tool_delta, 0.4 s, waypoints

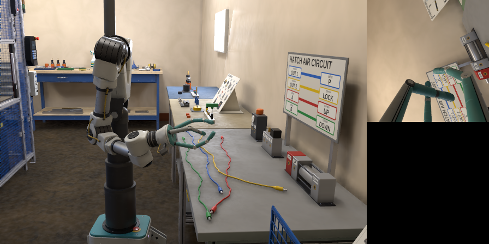R 101 303 1202, 94 -28 -22, 34 51 79, 52, tips 0 53 154, 19 11 199, -19 11 199. Base. Camera 545, 0 23 97, 100 -1 0

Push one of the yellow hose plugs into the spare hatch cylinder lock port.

R520503514505507518499t500500501i501501501m499501501 B500500500
